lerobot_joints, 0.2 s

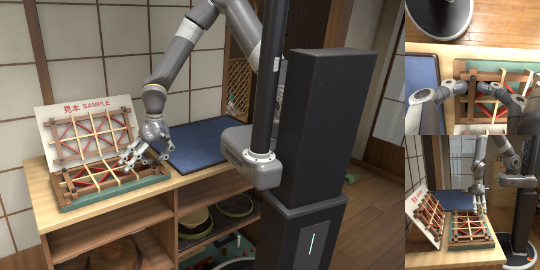R joints -23 34 34 123 -43 35 -29, 328 361 873, 0 4 -100, -21 98 4, 17, tips 0 -21 158, 30 125 157, 0 19 160, -30 124 157. Torso joints 777. Base. Camera -650 575 1432, 84 -36 -41, -38 -93 3
{"j1.pos": -23.1, "j2.pos": 34.2, "j3.pos": 33.5, "j4.pos": 123.1, "j5.pos": -43.3, "j6.pos": 34.8, "j7.pos": -29.1, "grip.pos": 11, "thumb_x.pos": 0.0, "thumb_y.pos": -21.1, "thumb_z.pos": 157.7, "index_x.pos": 30.3, "index_y.pos": 124.6, "index_z.pos": 156.7, "middle_x.pos": 0.0, "middle_y.pos": 18.8, "middle_z.pos": 160.2, "ring_x.pos": -30.3, "ring_y.pos": 124.3, "ring_z.pos": 156.9, "t1.pos": 776.9, "forward.pos": 0.0, "left.pos": 0.0, "turn_left.pos": 0.0}

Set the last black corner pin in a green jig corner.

{"j1.pos": -19.1, "j2.pos": 32.5, "j3.pos": 34.3, "j4.pos": 125.5, "j5.pos": -42.4, "j6.pos": 34.1, "j7.pos": -32.0, "grip.pos": 11, "thumb_x.pos": 0.0, "thumb_y.pos": -21.2, "thumb_z.pos": 157.7, "index_x.pos": 30.3, "index_y.pos": 124.2, "index_z.pos": 157.2, "middle_x.pos": 0.0, "middle_y.pos": 19.1, "middle_z.pos": 160.1, "ring_x.pos": -30.3, "ring_y.pos": 124.6, "ring_z.pos": 156.7, "t1.pos": 776.8, "forward.pos": 0.1, "left.pos": 0.0, "turn_left.pos": 0.0}
